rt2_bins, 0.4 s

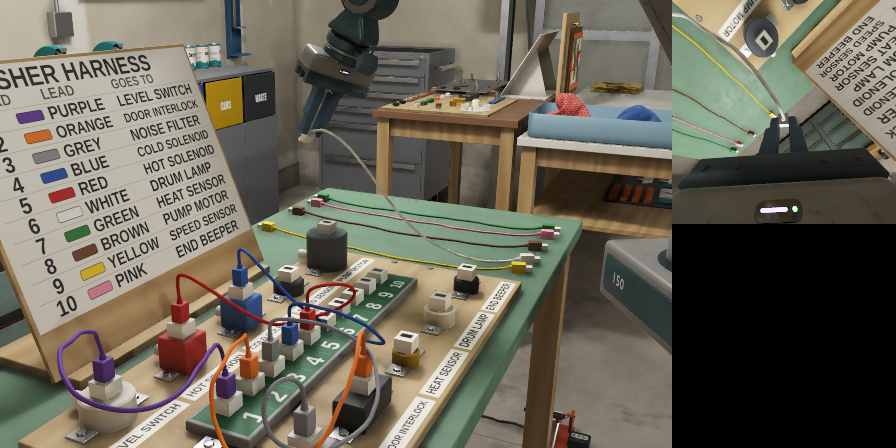R 608 -268 217, 39 -17 -91, 87 39 30, 13. Base. Camera 672 871 417, -9 -95 -30, -100 9 0

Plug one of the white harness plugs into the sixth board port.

0 133 185 147 175 143 99 255 128 128 128
